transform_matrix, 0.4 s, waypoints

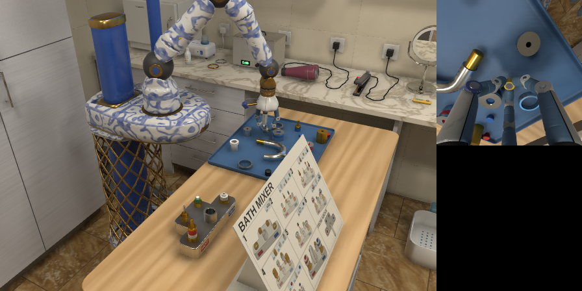R 407 211 40, -1 0 -100, -26 97 0, 13, tips 0 -14 146, 12 7 146, -14 8 146. Base. Camera 959 -1096 810, -44 74 -52, 86 50 -2
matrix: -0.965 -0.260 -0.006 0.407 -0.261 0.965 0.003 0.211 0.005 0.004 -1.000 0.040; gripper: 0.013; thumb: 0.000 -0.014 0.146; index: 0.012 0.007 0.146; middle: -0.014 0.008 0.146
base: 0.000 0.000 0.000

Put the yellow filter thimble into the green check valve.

matrix: -0.991 -0.133 -0.012 0.409 -0.133 0.991 -0.001 0.134 0.012 0.000 -1.000 0.083; gripper: 0.000; thumb: 0.000 -0.005 0.141; index: 0.001 0.001 0.139; middle: -0.001 0.000 0.139
